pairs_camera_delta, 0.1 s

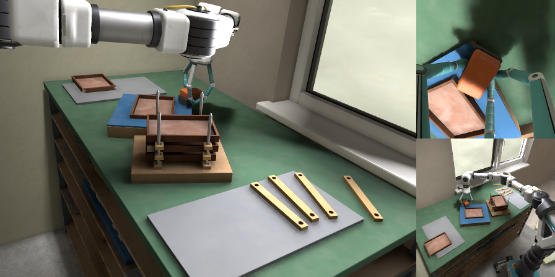R -56 -133 1248, -19 86 47, 56 48 -67, 36, tips 0 -42 199, 5 15 194, -4 15 194. Base. Camera 1290, 8 -89 -44

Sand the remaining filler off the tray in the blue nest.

position x=-13 y=+9 z=-22 rotation rx=+0.2 ry=+0.1 rz=-0.2 grip=-15 thumb thumb_x=+0 thumb_y=+33 thumb_z=-8 index index_x=-14 index_y=-20 index_z=-8 middle middle_x=+13 middle_y=-20 middle_z=-8 | base forward=+0 left=+0 turn_left=-0.1
